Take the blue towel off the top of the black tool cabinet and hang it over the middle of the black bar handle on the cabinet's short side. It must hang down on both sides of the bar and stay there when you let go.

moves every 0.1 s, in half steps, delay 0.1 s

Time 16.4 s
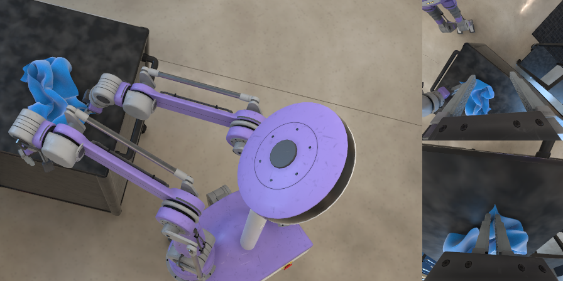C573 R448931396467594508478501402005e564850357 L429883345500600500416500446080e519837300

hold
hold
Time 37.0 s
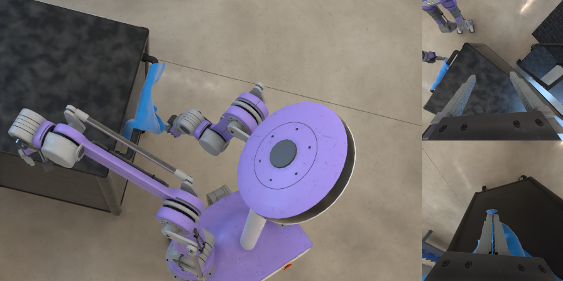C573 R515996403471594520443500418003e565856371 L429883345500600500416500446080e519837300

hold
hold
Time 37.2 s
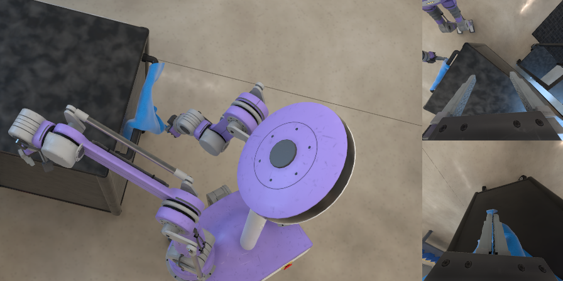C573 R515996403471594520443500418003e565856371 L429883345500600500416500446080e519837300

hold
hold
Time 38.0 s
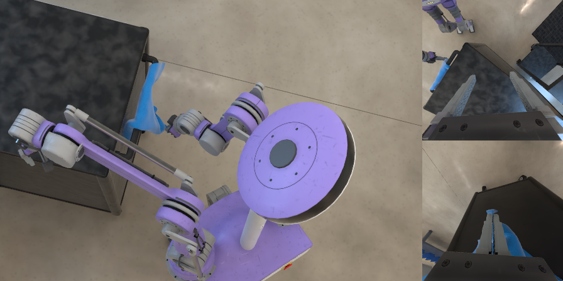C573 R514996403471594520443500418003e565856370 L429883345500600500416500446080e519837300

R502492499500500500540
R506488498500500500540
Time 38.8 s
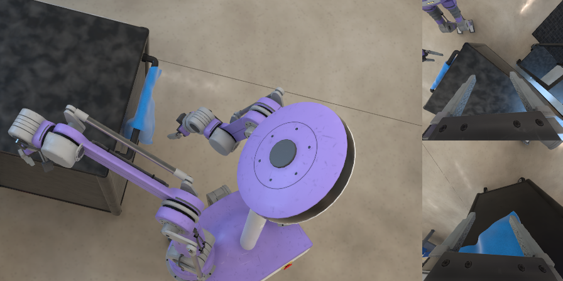C573 R524984401472594520443500418080e578846363 L429883345500600500416500446080e519837300

R534466493
R516484497
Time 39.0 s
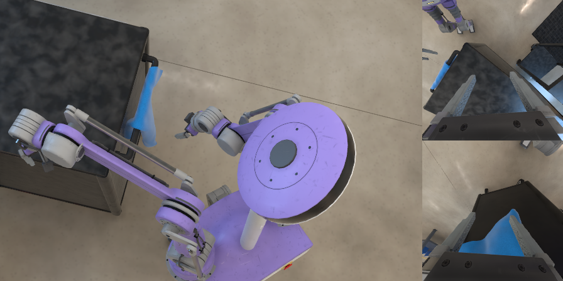C573 R530977400471594520443500418080e588840355 L429883345500600500416500446080e519837300

hold
hold
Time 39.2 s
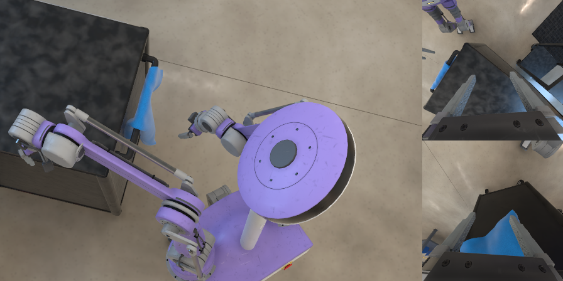C573 R532976399471594520443500418080e589840354 L429883345500600500416500446080e519837300

hold
hold
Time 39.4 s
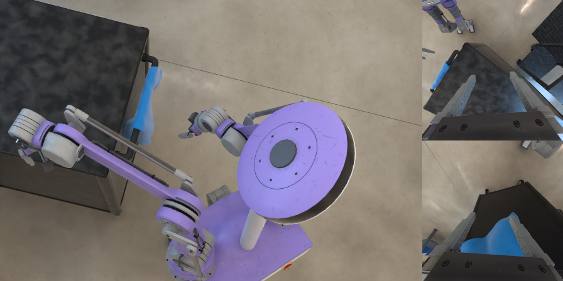C573 R532976399471594520443500418080e589840354 L429883345500600500416500446080e519837300

hold
hold
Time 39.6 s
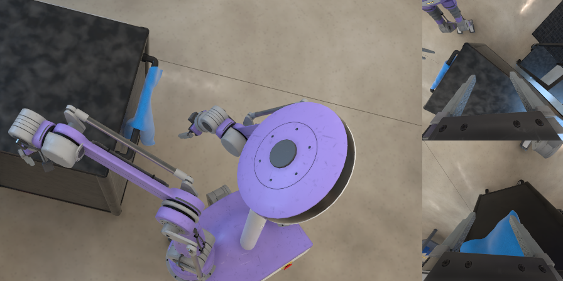C573 R532976399471594520443500418080e589840354 L429883345500600500416500446080e519837300

hold
hold
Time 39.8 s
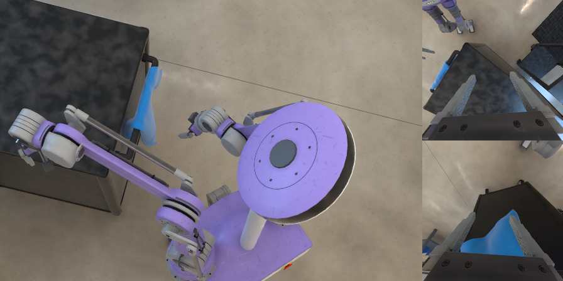C573 R532976399471594520443500418080e589840354 L429883345500600500416500446080e519837300

hold
hold
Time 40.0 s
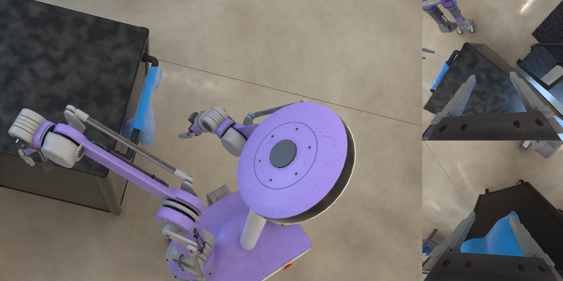C573 R532976399471594520443500418080e589840354 L429883345500600500416500446080e519837300

hold
hold
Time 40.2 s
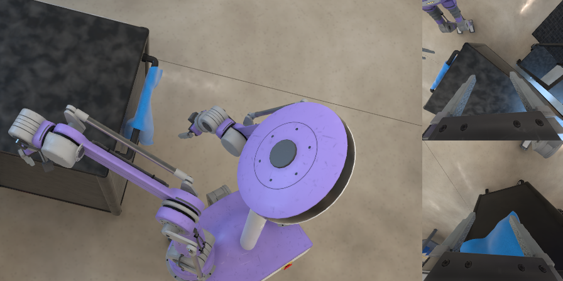C573 R532976399471594520443500418080e589840354 L429883345500600500416500446080e519837300

hold
hold
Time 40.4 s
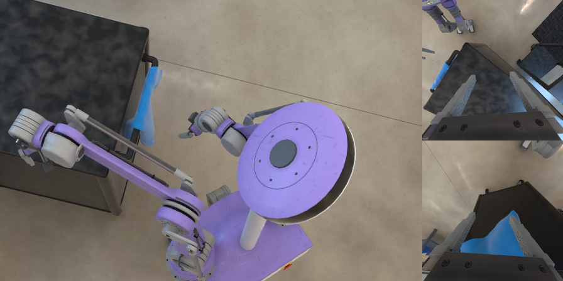C573 R532976399471594520443500418080e589840354 L429883345500600500416500446080e519837300

hold
hold
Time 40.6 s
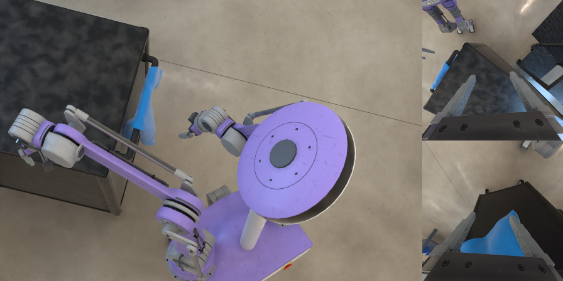C573 R532976399471594520443500418080e589840354 L429883345500600500416500446080e519837300

hold
hold
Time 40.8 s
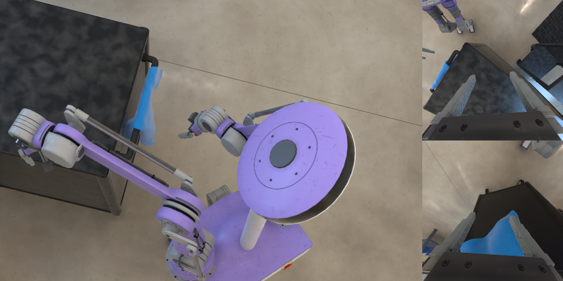C573 R532976399471594520443500418080e589840354 L429883345500600500416500446080e519837300

hold
hold
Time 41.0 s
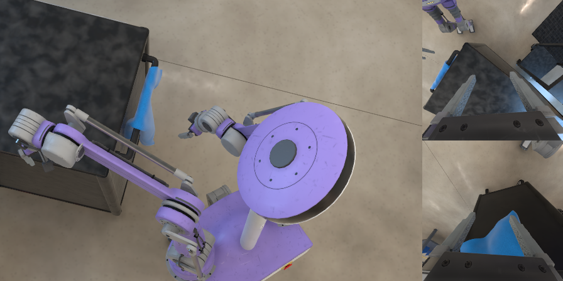C573 R532976399471594520443500418080e589840354 L429883345500600500416500446080e519837300

hold
hold
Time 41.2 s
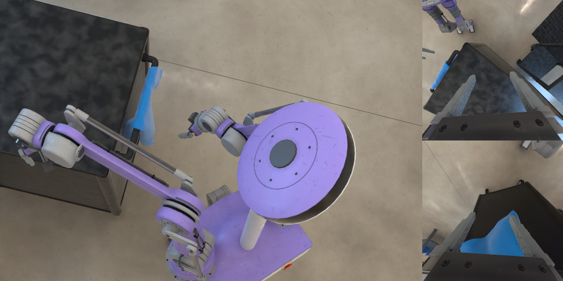C573 R532976399471594520443500418080e589840354 L429883345500600500416500446080e519837300

hold
hold
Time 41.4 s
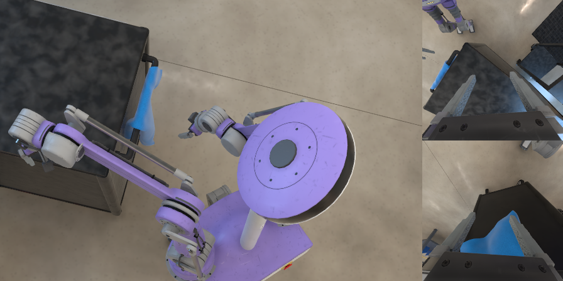C573 R532976399471594520443500418080e589840354 L429883345500600500416500446080e519837300

done
